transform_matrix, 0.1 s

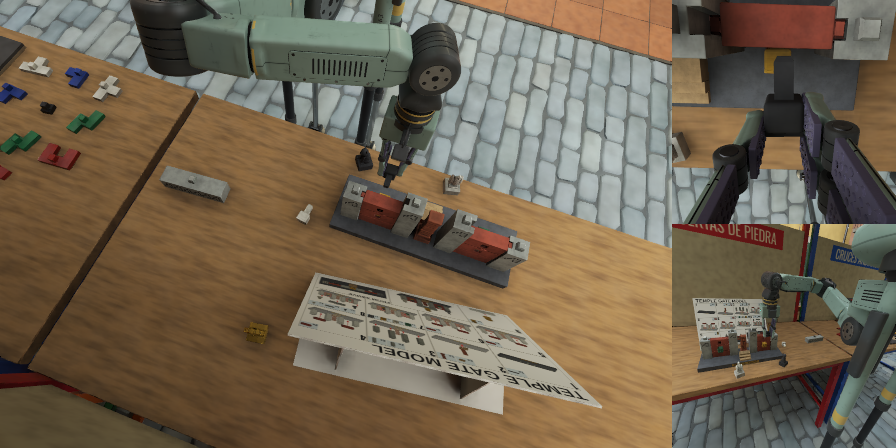R 498 283 155, 8 0 -100, 2 -100 1, 23. Base. Camera 891 274 761, -36 -8 -93, -34 94 5
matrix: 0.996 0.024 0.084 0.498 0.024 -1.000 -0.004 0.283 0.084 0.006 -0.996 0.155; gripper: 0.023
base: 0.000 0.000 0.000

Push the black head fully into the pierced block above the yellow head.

matrix: 0.997 0.005 0.078 0.494 0.005 -1.000 0.000 0.288 0.078 0.001 -0.997 0.124; gripper: 0.015
